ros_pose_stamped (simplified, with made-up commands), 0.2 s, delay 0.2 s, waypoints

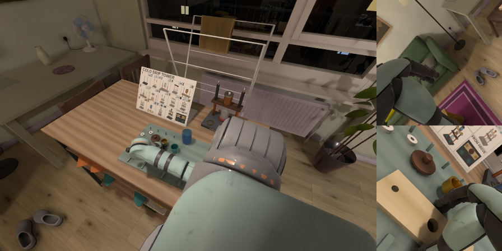R 370 -396 24, 0 0 -100, 3 -100 0, 68, tips 13 -1 104, 20 79 105, 5 80 105. L 462 319 527, 0 0 -100, -100 0 0, 81, tips 13 10 103, 18 -89 104, 3 -90 105. Base. Head -63 46. Camera 31 -71 698, 31 -62 -72, -89 -46 1
right_pose: {position: {x: 0.3701, y: -0.3958, z: 0.0239}, orientation: {x: -1.000, y: -0.015, z: 0.002, w: 0.002}}
right_gripper: {position: 0.0684}
right_thumb: {thumb_x: 0.0128, thumb_y: -0.0014, thumb_z: 0.1044}
right_index: {index_x: 0.0201, index_y: 0.0794, index_z: 0.1055}
right_middle: {middle_x: 0.0055, middle_y: 0.0796, middle_z: 0.1051}
left_pose: {position: {x: 0.4616, y: 0.3194, z: 0.5267}, orientation: {x: -0.707, y: 0.707, z: -0.001, w: 0.001}}
left_gripper: {position: 0.0806}
left_thumb: {thumb_x: 0.0127, thumb_y: 0.0103, thumb_z: 0.1033}
left_index: {index_x: 0.0178, index_y: -0.0890, index_z: 0.1043}
left_middle: {middle_x: 0.0034, middle_y: -0.0895, middle_z: 0.1052}
base: {forward: 0.0000, left: 0.0000, turn_left: 0.000}
head: {pan: -1.098, tilt: 0.800}

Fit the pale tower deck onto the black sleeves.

right_pose: {position: {x: 0.3704, y: -0.3955, z: 0.0216}, orientation: {x: -1.000, y: -0.015, z: -0.001, w: -0.001}}
right_gripper: {position: 0.0601}
right_thumb: {thumb_x: 0.0128, thumb_y: 0.0036, thumb_z: 0.1044}
right_index: {index_x: 0.0201, index_y: 0.0754, index_z: 0.1055}
right_middle: {middle_x: 0.0055, middle_y: 0.0746, middle_z: 0.1051}
left_pose: {position: {x: 0.4614, y: 0.3191, z: 0.5266}, orientation: {x: -0.707, y: 0.707, z: 0.000, w: -0.001}}
base: {forward: 0.0000, left: -0.0002, turn_left: 0.001}
head: {pan: -1.096, tilt: 0.799}
